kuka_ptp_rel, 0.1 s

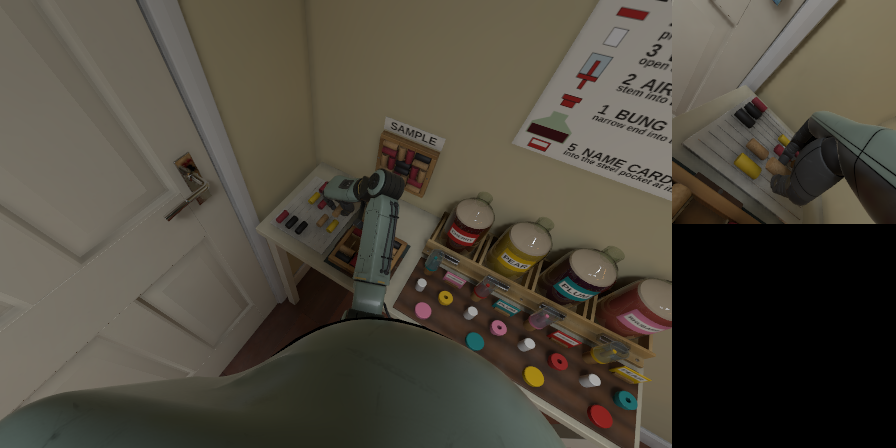R joints -10 21 93 36 -86 -64, 634 227 69, 19 7 -98, 22 97 11, 7, tips 20 37 148, 21 73 150, 8 53 80, -13 49 71. Torso joints 552. Base. Head 21 55. Camera 98 27 802, 53 21 -82, 36 -93 0

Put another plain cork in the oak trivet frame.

PTP_REL {A1 2.39, A2 -2.89, A3 3.50, A4 2.38, A5 -0.96, A6 -1.32}
GRIP(0.0)
